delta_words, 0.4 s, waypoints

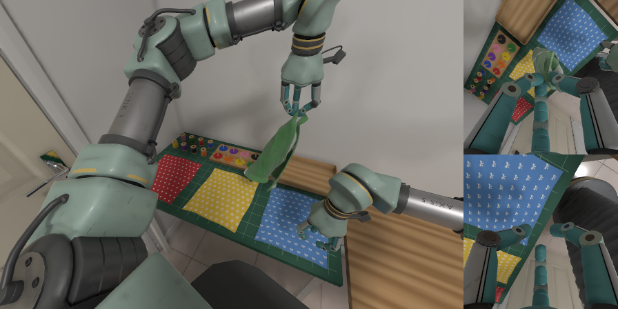R 239 510 242, -5 100 5, -48 2 -88, 30, tips 0 -23 147, 20 12 147, -20 11 147. L 170 206 443, 12 97 21, 72 6 -69, 2, tips 0 17 147, 6 0 149, -4 -2 149. Base. Head 37 39. Camera 1440, 0 64 77, 100 0 0

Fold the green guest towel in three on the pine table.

R left 1 up 1 tipaway 0 close 1i500500501m500500500 L left 3 up 1 near 1 tipaway 0 open 17t500482491i472513479m526515479 B496412372 E499500
